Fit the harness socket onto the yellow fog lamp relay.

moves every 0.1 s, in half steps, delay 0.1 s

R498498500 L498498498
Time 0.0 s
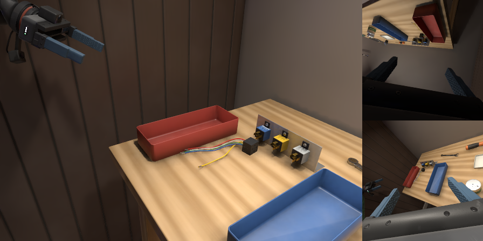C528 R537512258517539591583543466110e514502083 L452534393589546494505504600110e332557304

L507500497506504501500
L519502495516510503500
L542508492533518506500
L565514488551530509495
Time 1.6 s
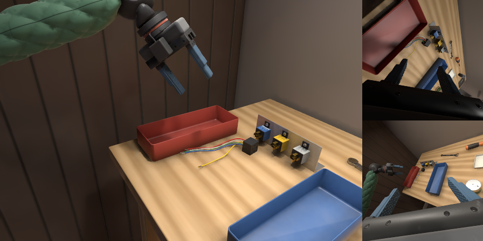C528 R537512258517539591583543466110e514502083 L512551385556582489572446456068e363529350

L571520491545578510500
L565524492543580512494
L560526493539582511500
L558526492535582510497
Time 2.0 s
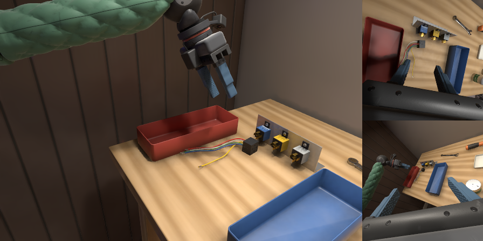C528 R537512258517539591583543466110e514502083 L527557383541590487532473409055e383518356

L552528493533584510500
L548530493531588510500
L540534493527588509500
L534538492523588510500
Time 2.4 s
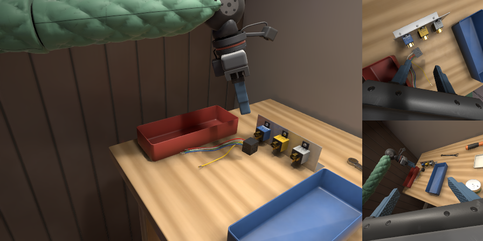C528 R537512258517539591583543466110e514502083 L538565382525596486470494405052e401510356

L523538494517578509500
L517536495513566506500
L507528495508546503500
L501518496504528503500
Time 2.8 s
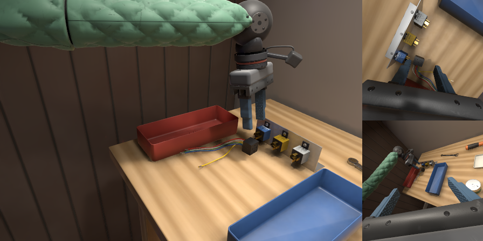C528 R537512257517539591583544466110e514502083 L543573380513598486428500430052e413505354

L498510498502514502500
L498502500502506500500
hold
hold
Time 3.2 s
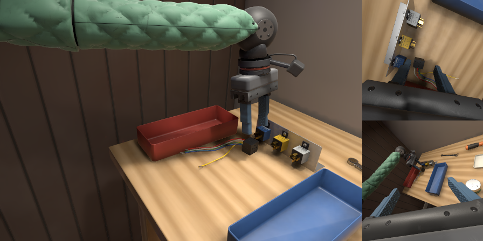C528 R537512257517539591583543466110e514502082 L543575380511599487424500436052e415505353

hold
hold
L496496501
L494494501
L494494501
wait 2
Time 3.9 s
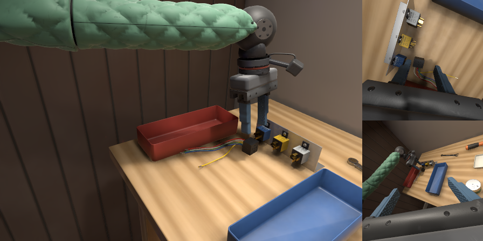C528 R537512258517539591583543466110e514502082 L542574380511599487424500435052e414505353

L498510498
L501524494
L503538492
L503544492
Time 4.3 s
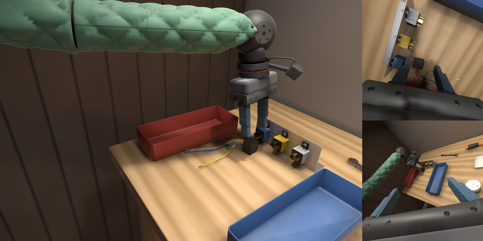C528 R537512257517539591583543466110e514502082 L543578379511599487424500436052e416506351

L501548492
L501542494
L501528496
L499516496
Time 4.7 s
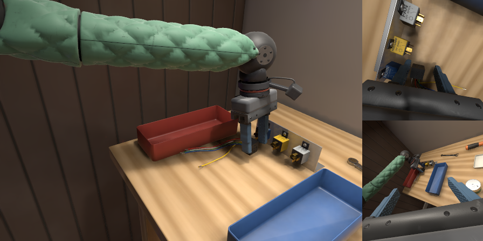C528 R537512257517539591583543466110e514502083 L544588378511599487424500435052e419509347

L493506495
L485502493
L483496493
L483496493
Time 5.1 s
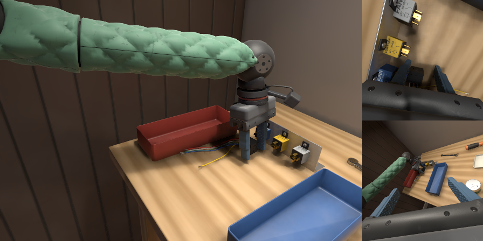C528 R537512257517539591583543466110e514502082 L543590377511599487424500436052e416510348

hold
L494498499
hold
hold
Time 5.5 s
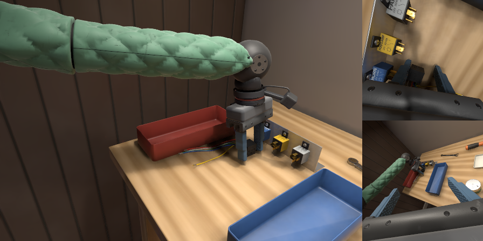C528 R537512257517539591583543466110e514502082 L541590376511599487424500435052e415511348

hold
L495496503493504495500
L497496506486508489500
L495498507479510484500
L495498507475512481500
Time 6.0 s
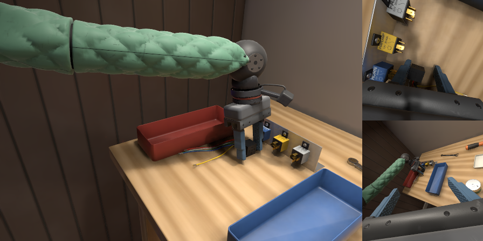C528 R537512257517539591583543466110e514502083 L541590377515597479421499439052e414512348

L490498512475512479500
L490496510475512481500
L490498510480510486500
L493496505486506489500
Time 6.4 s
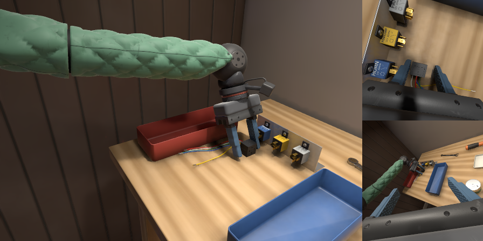C528 R537512257517539591583543466110e514502082 L540590379525588460416500446052e414513347

L494496501
L496496499498502498500
hold
L496496499500500500460
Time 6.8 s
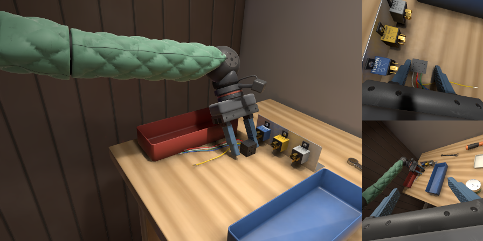C528 R537512258517539591583543466110e514502082 L539590380527585455414500448052e414513347

L496498499500498500460
L498498500500500500460
L498498500500500500460
L498496500500500500490
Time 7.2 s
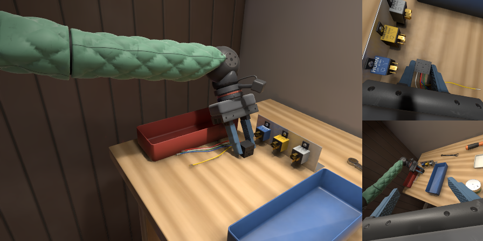C528 R537512258517539591583543466110e514502082 L539590380527585455414500448029e414513347

L496496499500500500490
L496496499500500500490
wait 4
L496488499500494500500
L492478497500486500500e491498506
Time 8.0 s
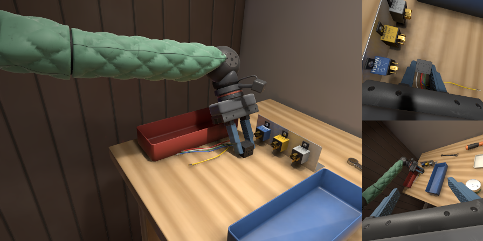C528 R537512258517539591583543466110e514502082 L539590380527585456415500448029e413513347

L491474494500468500500
L491474492500450500500
L496480489500440498500
L501486486500436498500
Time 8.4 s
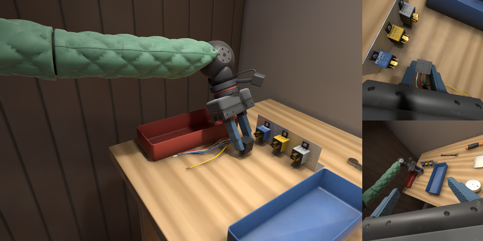C528 R537512257517539591583543466110e514502082 L538586379536586463429500430029e402517350

L507492485498436500500
L513494484498436500500
L515498484500434500500
L517500485502434500500
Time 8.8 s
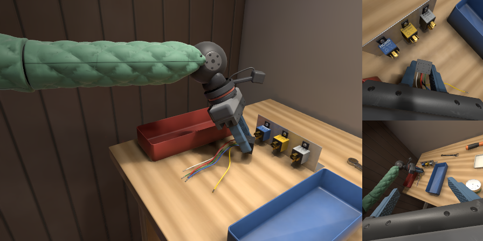C528 R537512258517539591583543466110e514502083 L540585375550586487475500403029e391525347

L518500489500436498500
L520502491500436498500
L519502495500438500500
L516500499500444502500
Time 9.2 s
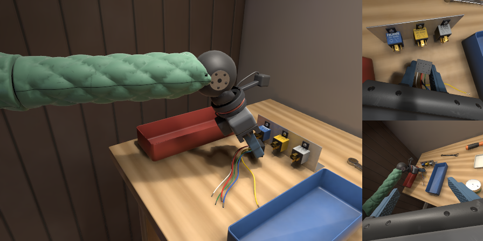C528 R537512258517539591583543466110e514502083 L545585373551585512523500403029e394531340

L516502503502456500500
L515500505502468500500
L513498506500482500500
L509498508
